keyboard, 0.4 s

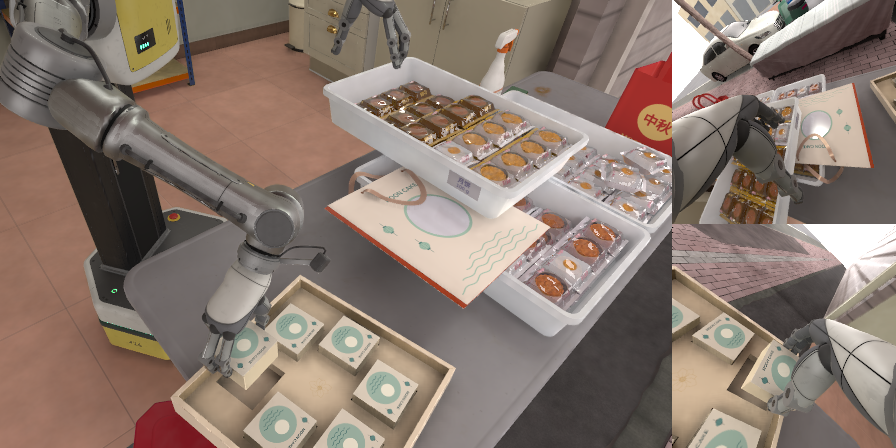R -107 647 412, 0 100 1, -58 1 -81, 73, tips 11 6 134, 26 94 135, 7 95 135, -11 47 60. L 80 344 866, 0 100 0, -97 0 25, 104, tips 9 10 133, 25 -112 135, 6 -113 135, -11 -113 131. Camera 754, 4 67 74, 100 -7 0

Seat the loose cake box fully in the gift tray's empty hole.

R> d5 f10 s8 x15
